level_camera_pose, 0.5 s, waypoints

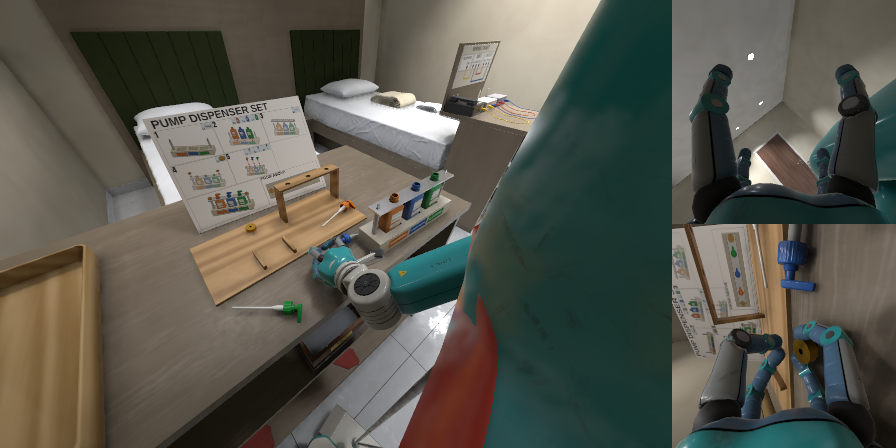R -35 400 353, -45 40 80, -47 66 -59, 20, tips 0 -12 118, 23 0 122, 0 22 122, -8 0 117. L -185 -280 -72, 81 -57 -12, -3 17 -98, 126, tips 0 73 123, 73 0 123, 0 -73 123, -73 0 123. Base. Head -52 41. Camera 1211, 0 66 75, 100 0 0
R491600338455540580453566441020t500500500i500500500m500500500r500500500 L454430232581443488497517402126t500500500i500500500m500500500r500500500 B500500500 E500500

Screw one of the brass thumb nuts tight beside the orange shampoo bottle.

R491601338455540580453566441005t500501500i484500493m500486494r500500499 E501500
